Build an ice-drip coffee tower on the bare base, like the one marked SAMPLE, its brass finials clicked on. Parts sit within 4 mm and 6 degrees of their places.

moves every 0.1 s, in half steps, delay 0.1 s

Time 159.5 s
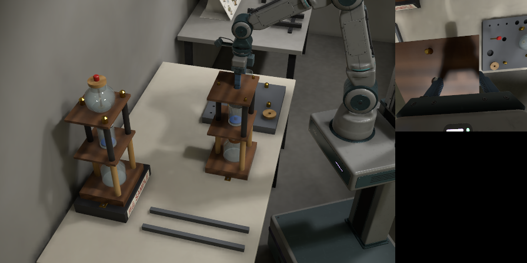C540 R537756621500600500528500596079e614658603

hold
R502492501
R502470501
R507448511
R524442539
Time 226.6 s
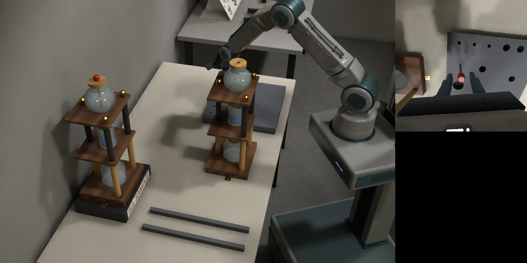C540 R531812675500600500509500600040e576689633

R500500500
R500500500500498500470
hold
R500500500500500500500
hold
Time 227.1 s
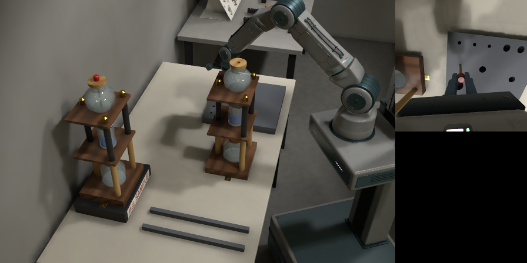C540 R531812675500600500509500600016e576690633

hold
R500500500500500500493
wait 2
R500476500
R500446500
R501410498
R502392492
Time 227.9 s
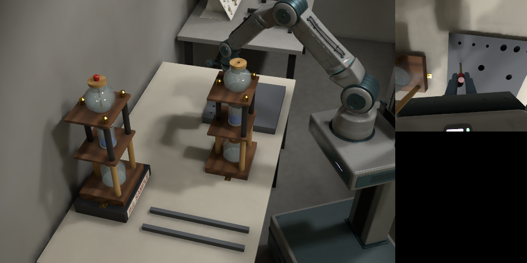C540 R531805675500600500509500600016e578687632

R505384483
R509384471
R511388457
R512392447
R512396441
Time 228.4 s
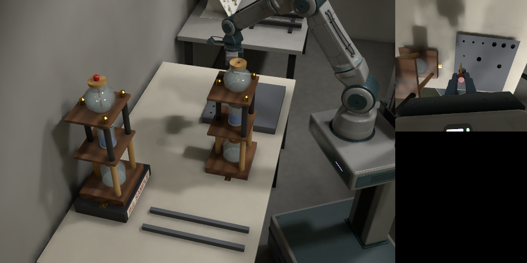C540 R532777668500600500509500600016e589673622

R512398439
R512398439498502499500
R512398439
R514398440
R514398440
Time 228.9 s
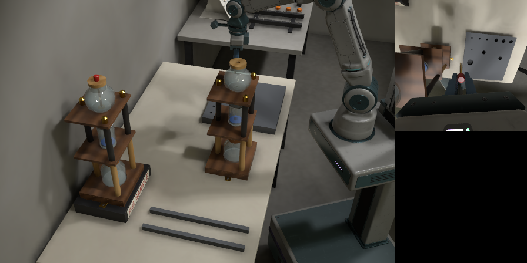C540 R535751653500600500510500600016e604662611

R513398437
R513398437500502500500
R512398439
R512398439
R512398439
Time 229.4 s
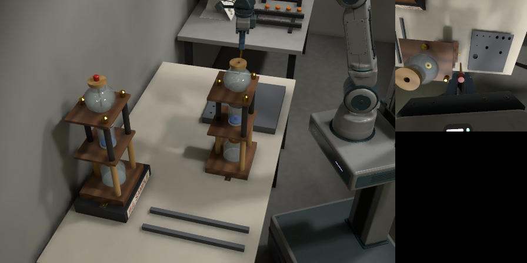C540 R539725638500600500511500599016e618657603

R512398439499500498500
R515398438
R514398440
R512402439500502500500
R511412443
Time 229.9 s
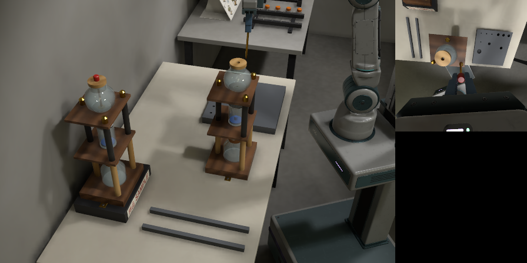C540 R542699623501600500511500599016e626655600

R508456459
R504500478498500499500
R500520492
hold
R500504500
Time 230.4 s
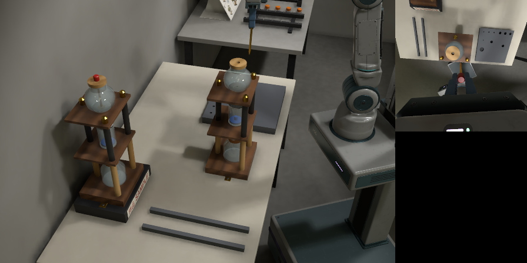C540 R544693615501600500512500599016e627655599

hold
hold
hold
hold
R488500492
R474502484501500498500
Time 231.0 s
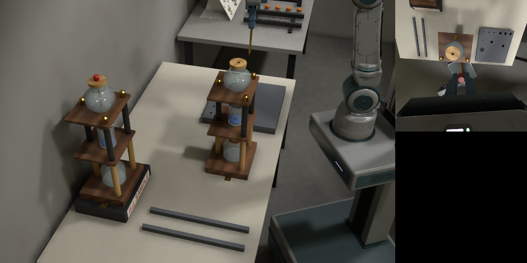C540 R544693615501600500512500599016e628655599

R461504476
R459504477501500496500
R465502479
R470502482
R481502488
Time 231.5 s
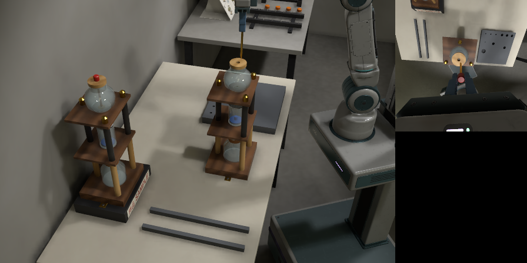C540 R535694610503600501511499599016e619657598

R493502496
R500508500500500500500
R502514501
R500520500
R500524500
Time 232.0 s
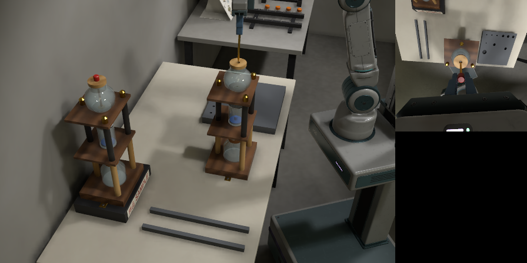C540 R533696609503600501511499599016e617657598

R500526500
R500532500
R500546500
R500562500
R500568500
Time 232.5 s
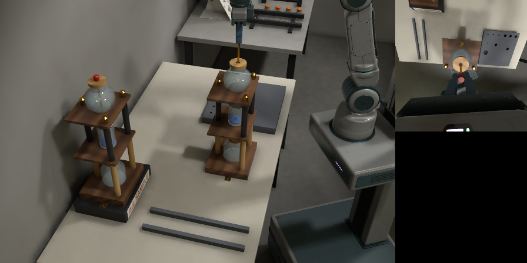C540 R533705609503600501511499599016e618657598

R500566500
R500556500
R500544500
R500524500
hold
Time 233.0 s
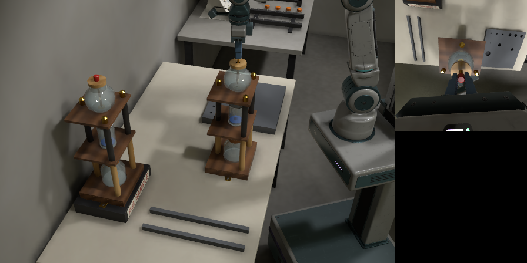C540 R533720609503600501511499599016e619657598

hold
hold
R500502500
R500504500
R500508500
R500510500
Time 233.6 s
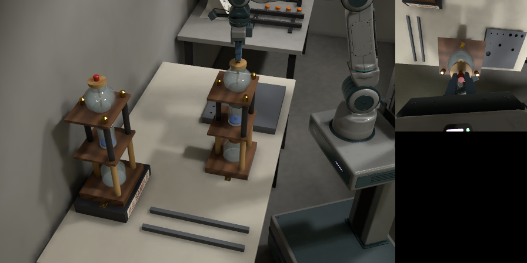C540 R533721609503600501511499599016e619657598

R500510500
R499510502
R500510500
R500510500
R500510500
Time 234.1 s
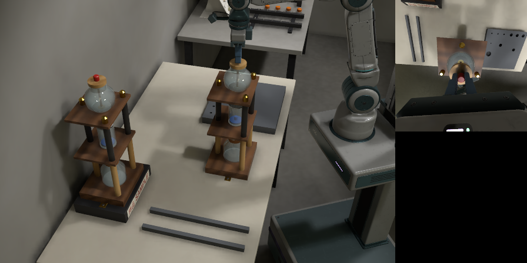C540 R533723609503600501511499599016e619657598

R500510500
R500508500
hold
R500500500
hold
hold
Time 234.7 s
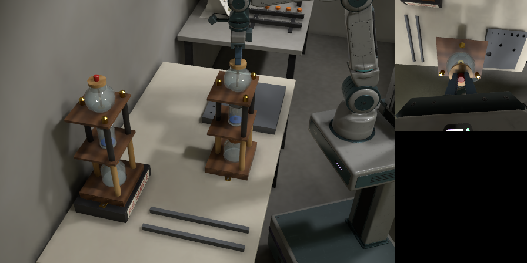C540 R533724609503600501511499599016e619657598

hold
hold
hold
R500500500500500500520
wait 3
R500490500
